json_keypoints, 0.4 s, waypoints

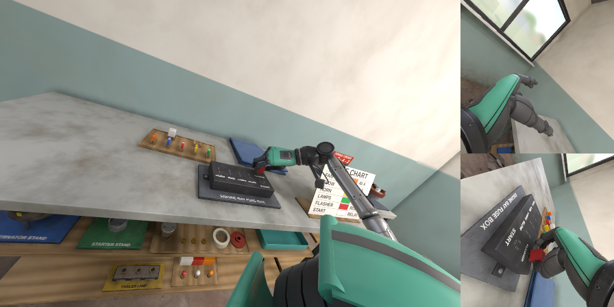R 320 -626 835, 42 -33 -85, 73 67 10, 20, tips 6 31 122, 23 65 125, 6 68 125, -10 43 56, -22 42 51. L 565 83 1001, 77 -64 -1, -63 -75 -20, 96, tips 15 12 123, 24 -105 124, 6 -106 125, -10 -40 66, -21 -39 60. Base. Head -59 14. Camera 234 -76 1095, 35 -84 -42, -79 -51 35
{"right": {"points": [269.4, -586.7, 937.2, 304.9, -639.3, 833.4, 334.3, -612.2, 837.5], "thumb": [6.0, 30.9, 122.4], "index": [23.1, 64.9, 124.7], "middle": [5.8, 67.5, 125.1], "ring": [-10.4, 43.1, 56.4], "little": [-22.1, 41.9, 50.9]}, "left": {"points": [472.6, 159.4, 1002.6, 528.2, 39.0, 989.5, 601.3, 126.1, 1012.2], "thumb": [15.1, 12.3, 123.0], "index": [23.9, -105.4, 124.4], "middle": [5.9, -106.2, 125.3], "ring": [-10.1, -40.3, 66.2], "little": [-21.3, -39.5, 59.7]}, "base": [0.0, 0.0, 0.000], "head": [-1.037, 0.241]}

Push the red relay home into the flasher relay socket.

{"right": {"points": [278.0, -587.9, 925.3, 312.3, -637.7, 820.9, 331.2, -620.6, 822.1], "thumb": [20.1, 69.3, 104.3], "index": [21.0, 46.4, 118.0], "middle": [5.0, 45.9, 115.9], "ring": [-10.2, 42.9, 55.6], "little": [-21.6, 41.6, 51.3]}, "left": {"points": [475.4, 155.3, 1001.7, 531.2, 35.0, 988.2, 604.0, 122.0, 1012.6], "thumb": [15.0, 12.0, 123.1], "index": [23.1, -105.7, 124.2], "ring": [-10.5, -40.8, 66.3], "little": [-21.4, -39.1, 61.2]}, "base": [-0.1, 0.0, 0.001]}
